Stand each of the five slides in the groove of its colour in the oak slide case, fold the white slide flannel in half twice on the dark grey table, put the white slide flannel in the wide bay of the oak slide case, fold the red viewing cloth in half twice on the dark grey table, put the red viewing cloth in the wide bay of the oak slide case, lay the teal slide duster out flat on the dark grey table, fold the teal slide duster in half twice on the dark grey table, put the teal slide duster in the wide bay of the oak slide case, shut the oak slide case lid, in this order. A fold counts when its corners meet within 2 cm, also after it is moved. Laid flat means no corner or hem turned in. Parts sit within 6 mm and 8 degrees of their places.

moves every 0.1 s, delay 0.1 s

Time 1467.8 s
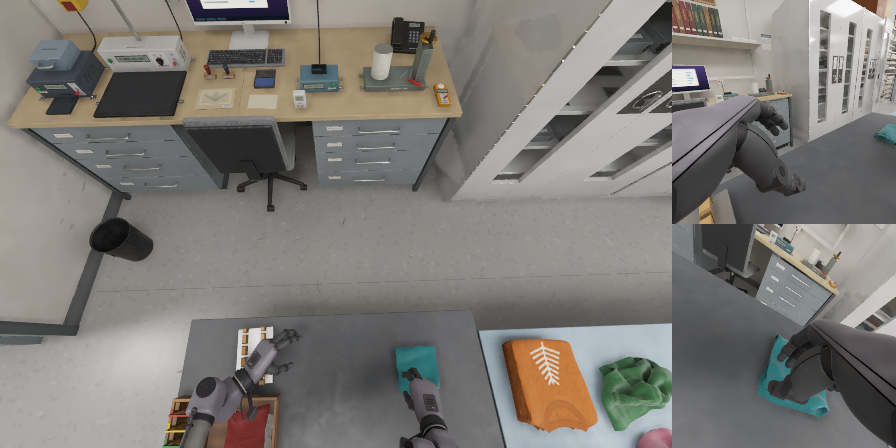C565 R549735218490599507507493600031t519527625i523574627m505573628r489540566l473538559e542626142 L462721243568572516477541412073t515497624i524409626m505409626r489460566l473463560e421641158

Ri499493499m500493499
Ri499493499m500493499
R500503502499500500500i499493499m500494499
R501505503i499494499m500494499
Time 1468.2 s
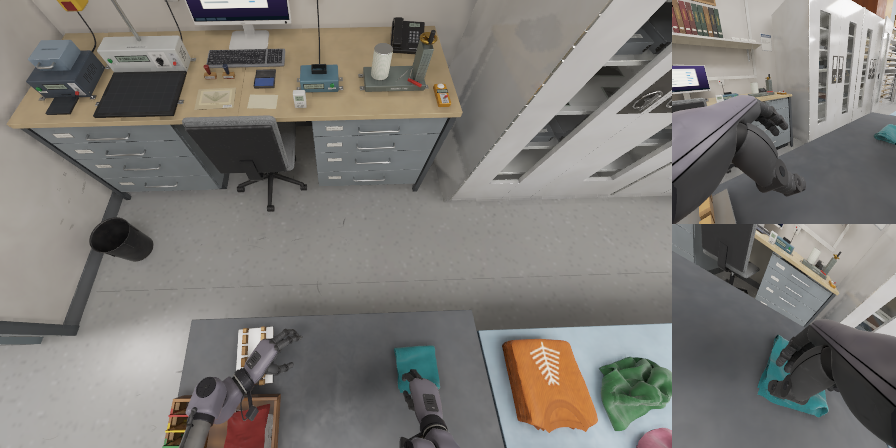C565 R549735218490599507507494600022t519528625i522565626m505564626r489540566l473538559e542626142 L462721243568572516477541412073t515497624i524409626m505409626r489460566l473463560e421641158

R501507504498499499500i500494499m500495499
R501507504
R500507505498499499500i500498500
R501506504
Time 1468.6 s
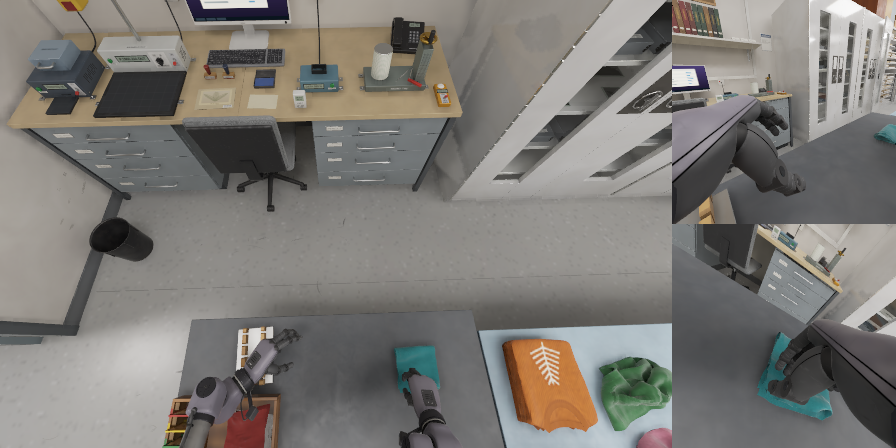C565 R549738220491600505506496600016t519528625i521558625m505558625r489540566l473538559e542628144 L462721243568572516477541412073t515497624i524409626m505409626r489460566l473463560e421641158

R501505502
R500504501
R500504500
R500504500
